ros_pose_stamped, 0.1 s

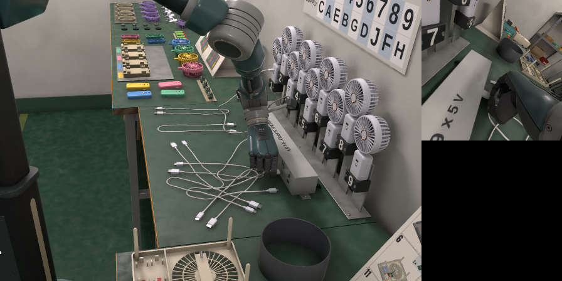R 225 -572 812, -7 -13 -99, -94 -33 11, 0, tips 17 38 106, 19 52 109, 6 43 70, -10 41 62, -21 39 56. Base. Camera -737 -602 1470, 85 17 -51, 22 -97 4
pose: {position: {x: 0.2252, y: -0.5721, z: 0.8118}, orientation: {x: 0.815, y: -0.574, z: 0.008, w: 0.076}}
gripper: {position: 0.0000}
thumb: {thumb_x: 0.0166, thumb_y: 0.0382, thumb_z: 0.1063}
index: {index_x: 0.0190, index_y: 0.0520, index_z: 0.1087}
middle: {middle_x: 0.0063, middle_y: 0.0433, middle_z: 0.0703}
ring: {ring_x: -0.0096, ring_y: 0.0411, ring_z: 0.0623}
little: {little_x: -0.0209, little_y: 0.0392, little_z: 0.0564}
base: {forward: 0.0000, left: 0.0000, turn_left: 0.000}

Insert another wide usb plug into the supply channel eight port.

pose: {position: {x: 0.2301, y: -0.5807, z: 0.8144}, orientation: {x: 0.815, y: -0.574, z: 0.009, w: 0.076}}
thumb: {thumb_x: 0.0184, thumb_y: 0.0428, thumb_z: 0.1041}
index: {index_x: 0.0202, index_y: 0.0463, index_z: 0.1052}
middle: {middle_x: 0.0062, middle_y: 0.0435, middle_z: 0.0705}
ring: {ring_x: -0.0097, ring_y: 0.0412, ring_z: 0.0623}
little: {little_x: -0.0205, little_y: 0.0392, little_z: 0.0564}
base: {forward: 0.0000, left: -0.0002, turn_left: 0.000}
